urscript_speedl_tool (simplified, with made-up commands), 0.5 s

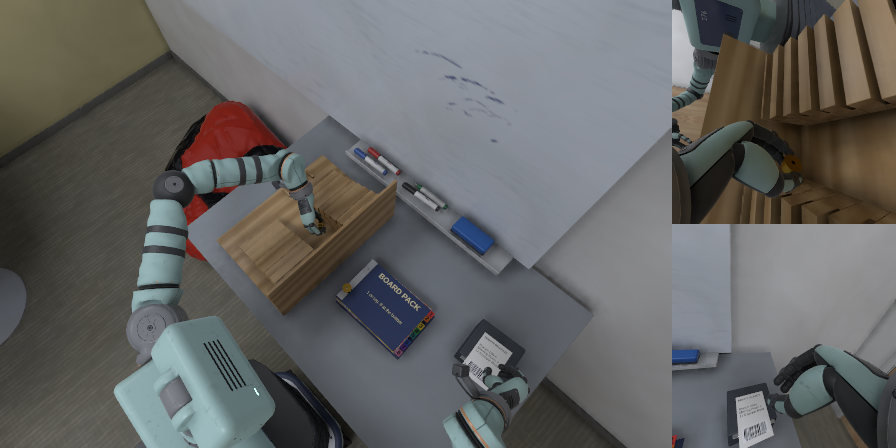R 243 837 96, -3 86 50, 100 0 6, 12, tips 13 27 104, 18 52 105, 4 52 105. L -122 1028 518, 42 91 5, -6 -3 100, 17, tips 13 -24 104, 20 -56 105, 5 -52 104. Base. Camera 1872, -7 89 45, 100 8 0

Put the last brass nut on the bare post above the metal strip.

right: speedl(in_tool([0.000, 0.000, 0.000, 0.00, 0.00, 0.00]), a=5)
right: rq_move(215)
right: set_thumb([0.000, 0.000, 0.000])
right: set_index([0.000, 0.000, 0.000])
right: set_middle([0.000, 0.000, 0.000])
left: speedl(in_tool([-0.038, 0.001, -0.085, 0.00, 0.00, 0.02]), a=5)
left: rq_move(248)
left: set_thumb([0.000, 0.000, 0.000])
left: set_index([0.000, 0.000, 0.000])
left: set_middle([0.000, 0.000, 0.000])
set_base([0.000, 0.000, 0.000])
